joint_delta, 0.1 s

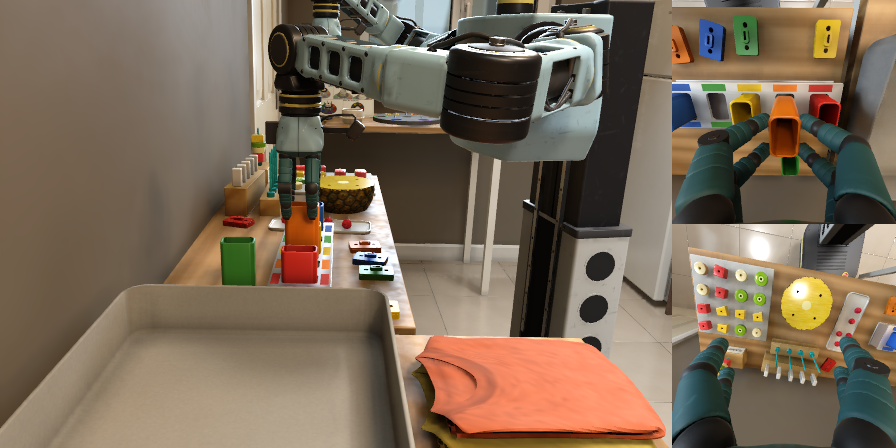R joints 155 88 -123 123 111 -116 -51, 328 -361 285, 0 0 -100, 0 100 0, 112, tips 19 -66 131, 19 66 131, -19 66 131, -19 -66 131. L joints 82 50 -78 112 -92 97 142, 439 175 136, 0 0 -100, 17 99 0, 27, tips 19 22 130, 19 -21 131, -19 -21 131, -19 22 131. Torso joints 703. Base. Camera 523 1014 367, -15 -94 -29, -99 16 1

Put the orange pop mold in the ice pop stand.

Rt500500500i500500500m500500500r500500500 L494500496498493494503485t500491498i500515495m500515495r500485495
